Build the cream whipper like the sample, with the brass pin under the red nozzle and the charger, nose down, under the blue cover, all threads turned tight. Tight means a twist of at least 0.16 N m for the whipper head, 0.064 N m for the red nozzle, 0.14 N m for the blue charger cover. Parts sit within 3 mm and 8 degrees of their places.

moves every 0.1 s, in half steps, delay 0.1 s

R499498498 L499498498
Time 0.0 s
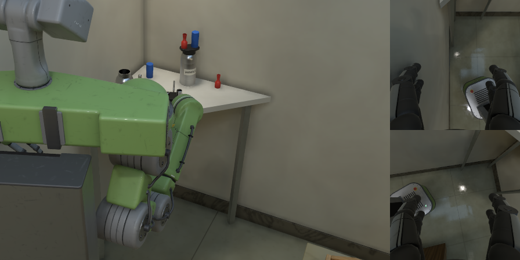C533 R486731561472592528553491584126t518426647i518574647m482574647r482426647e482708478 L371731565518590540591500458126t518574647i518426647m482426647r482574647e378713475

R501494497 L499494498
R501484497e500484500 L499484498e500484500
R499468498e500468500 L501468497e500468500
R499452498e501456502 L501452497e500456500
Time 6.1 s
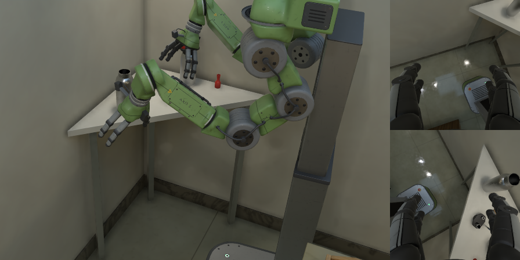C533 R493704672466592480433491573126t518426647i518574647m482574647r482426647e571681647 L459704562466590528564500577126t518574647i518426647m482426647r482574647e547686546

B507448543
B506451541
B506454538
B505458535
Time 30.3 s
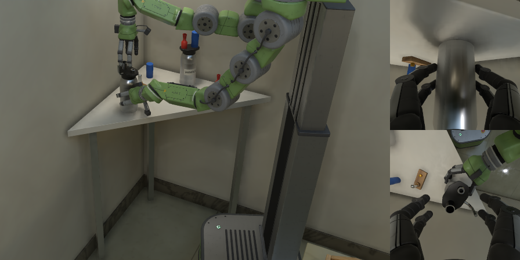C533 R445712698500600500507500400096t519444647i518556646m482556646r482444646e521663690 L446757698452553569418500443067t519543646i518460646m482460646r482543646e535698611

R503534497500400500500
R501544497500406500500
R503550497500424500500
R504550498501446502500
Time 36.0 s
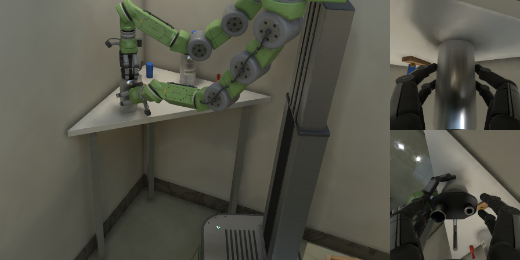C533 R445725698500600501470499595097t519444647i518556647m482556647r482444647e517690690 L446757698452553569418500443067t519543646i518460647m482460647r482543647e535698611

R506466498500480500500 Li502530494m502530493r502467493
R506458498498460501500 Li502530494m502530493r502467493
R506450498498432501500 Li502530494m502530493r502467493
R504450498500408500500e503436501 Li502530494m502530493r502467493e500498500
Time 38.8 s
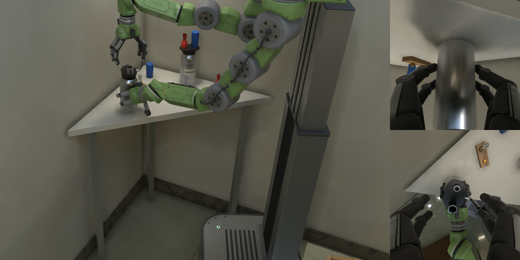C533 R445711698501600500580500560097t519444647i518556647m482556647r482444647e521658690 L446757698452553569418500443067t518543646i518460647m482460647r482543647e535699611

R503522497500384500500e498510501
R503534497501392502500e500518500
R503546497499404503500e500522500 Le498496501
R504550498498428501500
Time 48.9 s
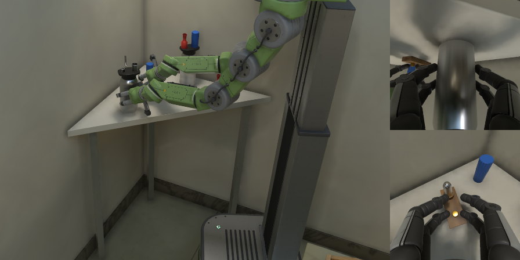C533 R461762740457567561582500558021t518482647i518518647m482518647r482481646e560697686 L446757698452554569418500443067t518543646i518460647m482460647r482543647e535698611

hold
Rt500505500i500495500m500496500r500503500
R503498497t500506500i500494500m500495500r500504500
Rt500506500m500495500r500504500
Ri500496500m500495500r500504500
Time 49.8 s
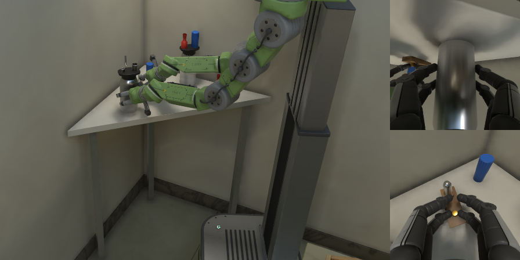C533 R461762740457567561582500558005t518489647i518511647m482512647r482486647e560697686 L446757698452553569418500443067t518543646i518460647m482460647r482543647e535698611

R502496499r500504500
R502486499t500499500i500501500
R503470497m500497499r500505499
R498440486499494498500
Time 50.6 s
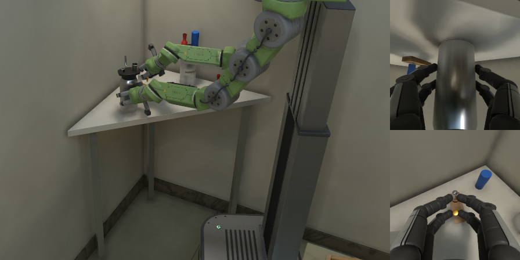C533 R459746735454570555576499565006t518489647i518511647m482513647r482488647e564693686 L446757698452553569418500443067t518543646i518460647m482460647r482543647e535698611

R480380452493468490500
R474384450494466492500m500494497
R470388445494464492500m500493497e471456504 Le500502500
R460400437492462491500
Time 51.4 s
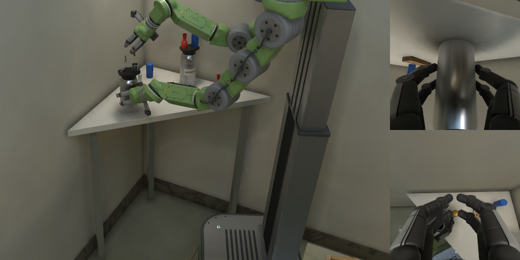C533 R445706711444580522536500593006t518489647i518511647m482512647r482488647e553679687 L446757698452553569418500443067t518543646i518460647m482460647r482543647e535698611

R524518423509466535500r500507497
R531522450508478534500
R512524477503490518500
R496518495501498506500m500492497r500508497
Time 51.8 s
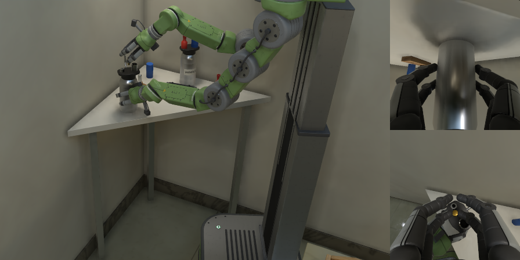C533 R444709695427568510513500599006t518489647i518511647m482512647r482488647e565685685 L446757698452553569418500443067t518543646i518460647m482460647r482543647e535698611

hold
Rm500491497
hold
Rr500509498
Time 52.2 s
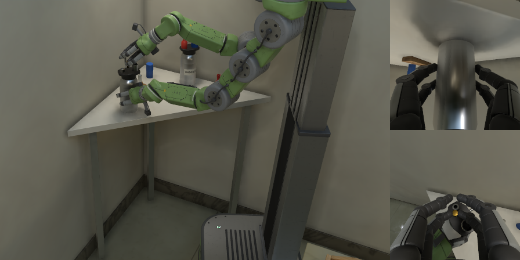C533 R443711695426567509513500599006t518489647i518511647m482512647r482488647e564686685 L446757698452554569418500443067t518543646i518460647m482460647r482543647e535698611

Rm500491497
R506496498r500509497
hold
R503498497m500490496r500509496
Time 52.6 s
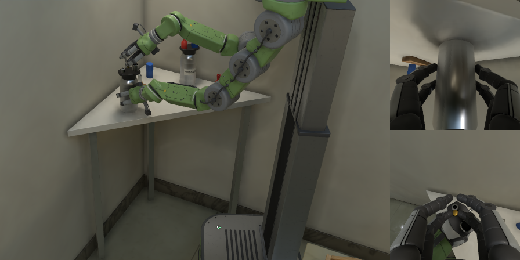C533 R443711695426567509513500599006t518489647i518511647m482512647r482488647e565686685 L446757698452553569418500443067t518543646i518460647m482460647r482543647e535698611

R503498497r500509496
hold
Rr500510496
R497498499m500489496
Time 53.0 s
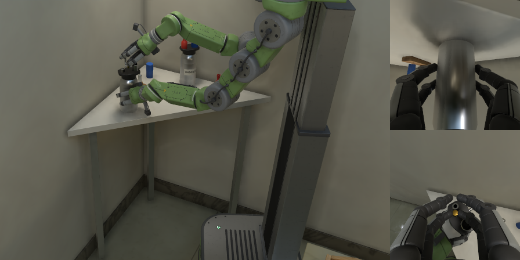C533 R443711695426567509513500599006t518489647i518511647m482512647r482488647e565686685 L446757698452554569418500443067t518543646i518460647m482460647r482543647e535698611

R487498499
R480498500
R478500500
R483500501
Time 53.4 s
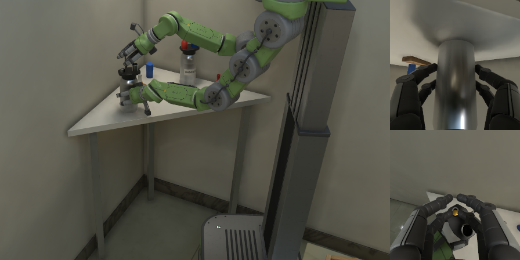C533 R440711695426567509513500599006t518489647i518511647m482512647r482488647e561686685 L446757698452553569418500443067t518543646i518460647m482460647r482543647e535698611

R488500498501500502500m500488495
R497502497
Rr500511496
R502504499
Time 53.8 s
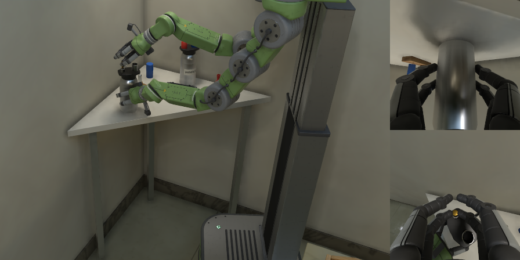C533 R438712695426566509513500599006t518489647i518511647m482512647r482488647e560686685 L446757698452554569418500443067t518543646i518460647m482460647r482543647e535698611

R502508499
R501510497m500488495r500511495
hold
Rm500487495r500512495
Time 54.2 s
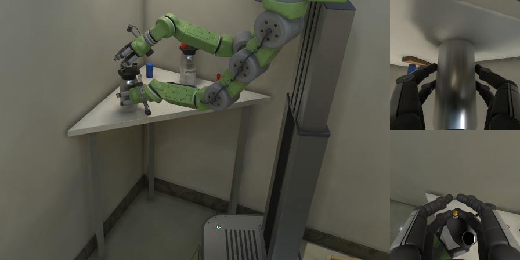C533 R437714695426566509513500599006t518489647i518511647m482512647r482488647e560686685 L446757698452553569418500443067t518543646i518460647m482460647r482543647e535698611

hold
R504498498
Rm500487494
hold
R502500499
hold
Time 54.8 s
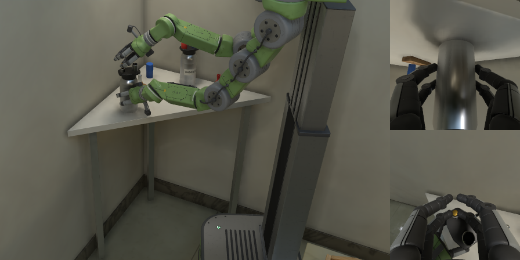C533 R438714696426566509513500599006t518489647i518511647m482512647r482488647e560687685 L446757698452553569418500443067t518543646i518460647m482460647r482543647e535698611

Rm500487494
R501498497r500513495
hold
hold
R503502497m500486494
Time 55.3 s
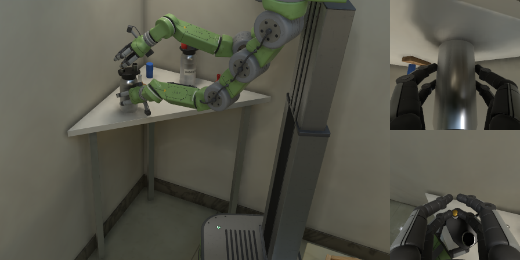C533 R437714696426566509513500599006t518489647i518511647m482512647r482488647e560687685 L446757698452554569418500443067t518543646i518460647m482460647r482543647e535698611

R503508497
R502510499
R502508499r500514494
hold
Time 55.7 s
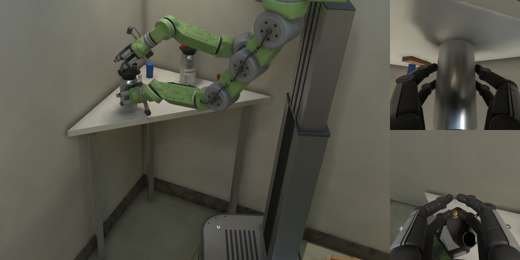C533 R437716696426566509513500599006t518489647i518511647m482511647r482488647e560687685 L446757698452554569418500443067t518543646i518460647m482460647r482543647e535698611

hold
hold
Rt500494500i500506500m500492495r500508495
Rt500492500i500507500m500495495r500505495
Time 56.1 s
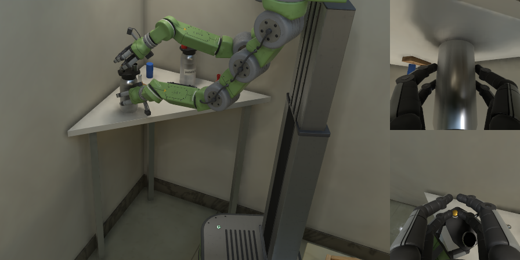C533 R437716696426566509513500599006t518489647i518511647m482512647r482488647e560687685 L446757698452554569418500443067t518543646i518460647m482460647r482543647e535698611

Rm500496496r500504496
Rt500497500i500504500m500497497r500503497
Rm500498498r500502498
Rm500499499r500501499
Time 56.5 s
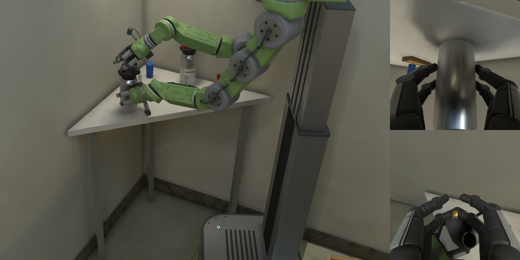C533 R437716696426566509513500599021t518481647i518518647m482513644r482487644e560687685 L446757698452553569418500443067t518543646i518460647m482460647r482543647e535698611

Rm500500499r500500499
Rm500501500r500499500
Rm500502501r500498501
Rm500502502r500497502
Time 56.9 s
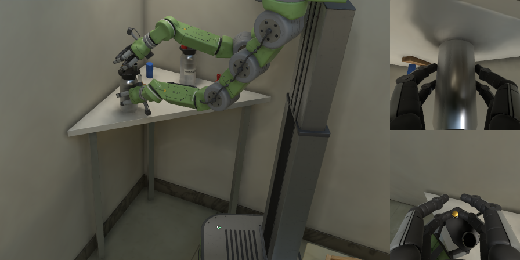C533 R437716696426566509513500599021t518481647i518519647m482514644r482486644e560687685 L446757698452553569418500443067t518543646i518460647m482460647r482543647e535698611

Rm500504502r500496502
Rr500497502
hold
hold
R504480498499502498500t500499500i500501500m500503501r500498500
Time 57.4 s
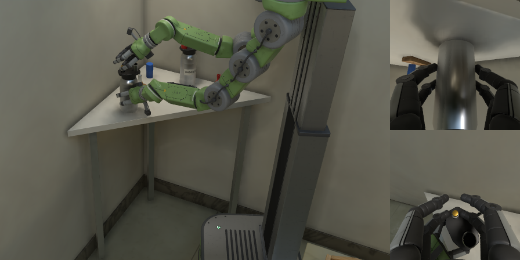C533 R437716696426566509513500599021t518481647i518519647m482518646r482482647e560687685 L446757698452554569418500443067t518543646i518460647m482460647r482543647e535698611

R504464498495508493500
R506462498487526479500
R509472496481546465500t500499500i500501500
R508476494478560459500
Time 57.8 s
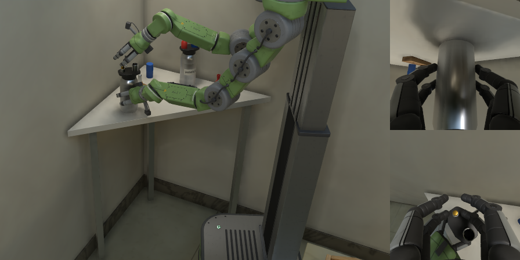C533 R438711696434574513525504597023t518481647i518519647m482520647r482480647e556685685 L446757698452554569418500443067t518543646i518460647m482460647r482543647e535698611

R508480494482566458500
R512484497486570462500
R515486500490574467500
R523490508492582475500
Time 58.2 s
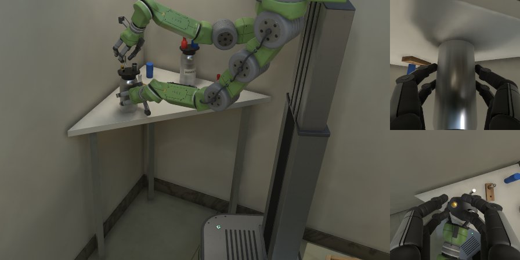C533 R441708696466590527567503574024t518480647i518520647m482520647r482480647e538674683 L446757698452554569418500443067t518543646i518460647m482460647r482543647e535698611

R529492516491586484500
R537498526491592495500
R543502534493596503500
R550506542492598512500
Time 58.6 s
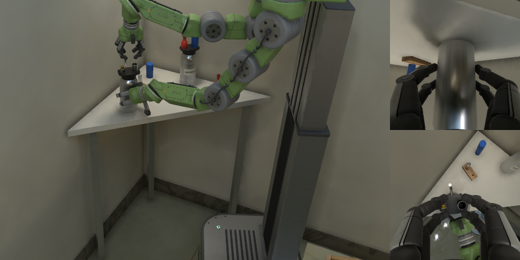C533 R447708701494594533598499520024t518480647i518520647m482520647r482480647e527667683 L446757698452553569418500443067t518543646i518460647m482460647r482543647e535698611

R553508549493598518500
R557510552490598522500 Lt501482497i499530493m499530493r499466492
R558514556489598524500
R561516557489598524500
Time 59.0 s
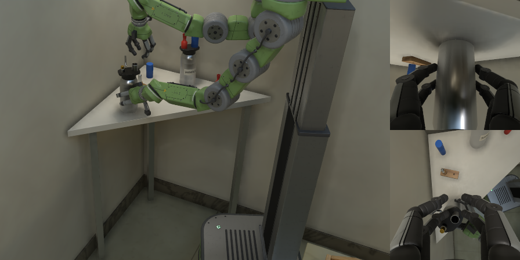C533 R458710711502596527587511452024t518480647i518520647m482520647r482480647e530670687 L446757698452553569418500443067t519543646i518460647m482461647r482543647e535698611

R564518558489596524500
R569522555488596523500e550532520
R572526552486596519500e553528517
R577532548486594517500e555524511
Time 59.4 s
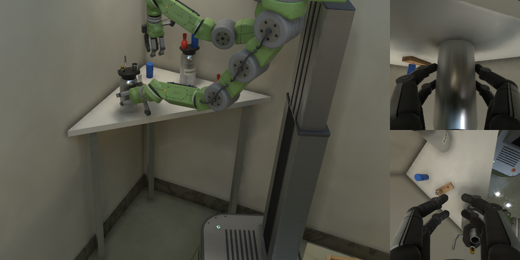C533 R473715724500599515525515404024t518480647i518520647m482520647r482480647e543679693 L446757698452554569418500443067t519543646i518460647m482461647r482543647e535698611

R582536545485592515500
R589542540485588511500
R595550535485584506500
R601558529486578504500
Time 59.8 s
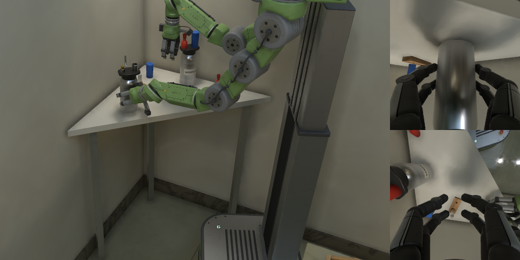C533 R489723732497600506469505405024t518480647i518520647m482520647r482480647e552685693 L446757698452554569418500443067t519543646i518460647m482461647r482543647e535699611

R605562523488574503500
R607560522490572502500
R605554527493574499500
R603548537497580497500
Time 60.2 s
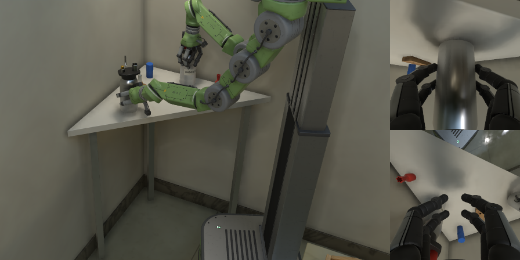C533 R512736738496600498420496440024t518480647i518520647m482520647r482480647e567695686 L446757698452554569418500443067t519543646i518460647m482461647r482543647e535699611

R601542544500584496500
R595532551506586493500
R591524555509586492500
R587522556512586493500
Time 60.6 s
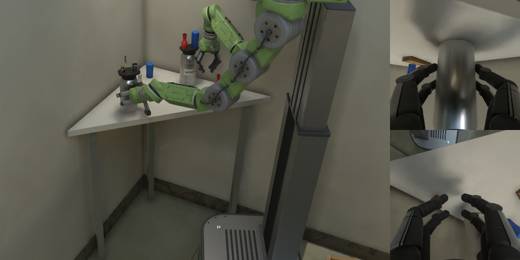C533 R530743747498600501401498489024t518480647i518520647m482520647r482480647e570699682 L446757698452554569418500443067t519543646i518460647m482461647r482543647e535699611

R579524553513580495500
R552532536509552496500
R524536516506524498500
R508524503
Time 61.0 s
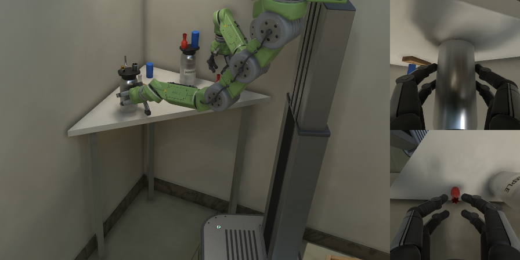C533 R543750756503600507406500535024t518480647i518520647m482520647r482480647e570702681 L446757698452554569418500443067t519543646i518460647m482461647r482543647e535699611

hold
hold
hold
R497512497
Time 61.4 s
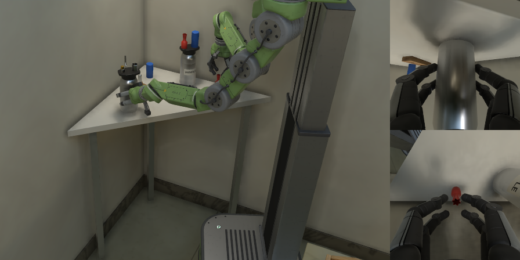C533 R544752756503600508407500536024t518480647i518520647m482520647r482480647e570703681 L446757698452554569418500443067t519543646i518460647m482461647r482543647e535699611

R494528496503498501500
R495546498
R499554498
R501550497
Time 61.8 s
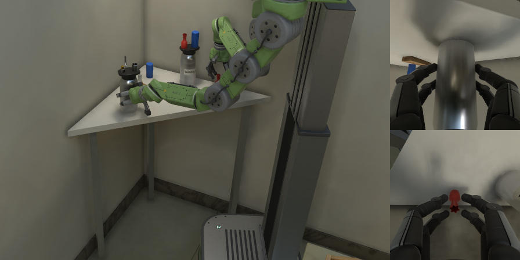C533 R543759756503600508406500535024t518480647i518520647m482520647r482480647e571704680 L446757698452554569418500443067t519543646i518460647m482461647r482543647e535699611

R501538497
R502520499
hold
hold
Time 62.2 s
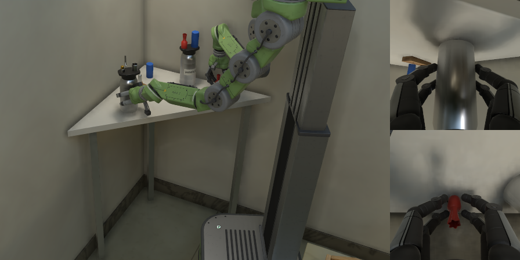C533 R543766756503600509406500535024t518480647i518520647m482520647r482480647e571705680 L446757698452554569418500443067t519543646i518460647m482461647r482543647e535699611

hold
R503498497500502500500t500505500i500495500m500494500r500505500
R505498496
Rt500505500i500495500m500494500r500505500
Rt500505500i500495500m500494500r500505500
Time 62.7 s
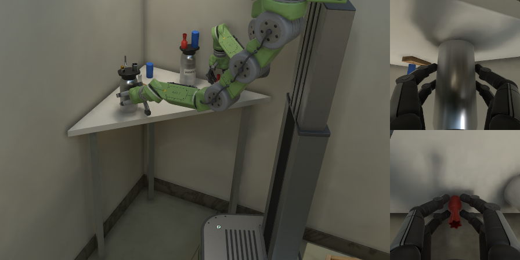C533 R543766756503600508407500536016t518484647i518516647m482516647r482484647e571705679 L446757698452554569418500443067t519543646i518460647m482461647r482543647e535699611

R501498497t500505500i500495500m500494500r500505500
Rt500505500i500495500m500494500r500505500
Rt500505500i500495500m500494500r500505500
Rt500505500i500495500m500494500r500505500
